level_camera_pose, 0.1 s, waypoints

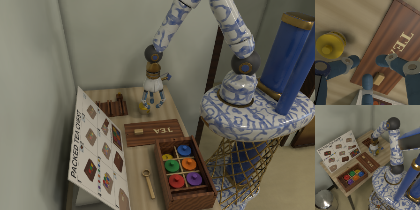R 10 652 863, 2 100 -1, 15 -1 -99, 30, tips 0 -23 146, 20 12 146, -20 12 146. Base. Camera 759, 3 60 80, 100 -5 0
R502663466502600499515499401030t500500500i500500500m500500500 B500500500

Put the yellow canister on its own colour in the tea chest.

R496664477501600499527499404030m499500500
